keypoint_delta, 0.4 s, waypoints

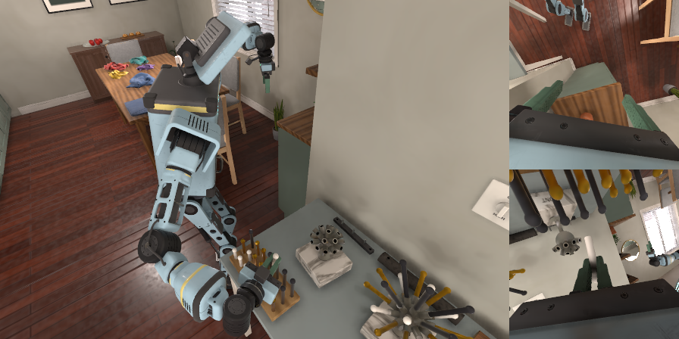R 19 724 436, 50 23 84, -83 -16 53, 11. L 29 525 1298, 0 100 0, -8 0 100, 110. Base. Camera 1742, -4 64 77, 100 6 0

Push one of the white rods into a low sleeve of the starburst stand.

R653435544469537504489531494 L500500500 B500500500
